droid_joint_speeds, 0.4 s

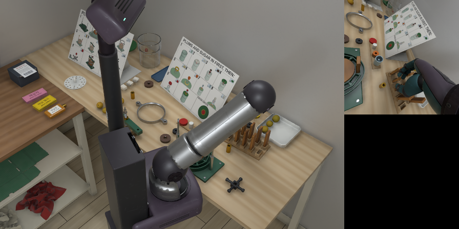R joints 9 51 38 102 7 13 -64, 498 259 158, -1 -1 -100, 36 93 -1, 19, tips 15 30 124, 23 64 125, 6 64 125, -10 40 66, -22 39 59. Torso joints 746. Base. Camera -295 -740 1391, 32 66 -68, 90 -43 1

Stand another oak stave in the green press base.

[0.07, 0.36, 0.08, -0.73, -0.17, 0.87, -0.63, 0.80, 0.000, 0.000, 0.000, 0.000, 0.000, 0.000, 0.000, 0.000, 0.000, 0.000, 0.000, 0.000, 0.000, 0.000, 0.000, 0.000, 0.000, 0.000, 0.000]
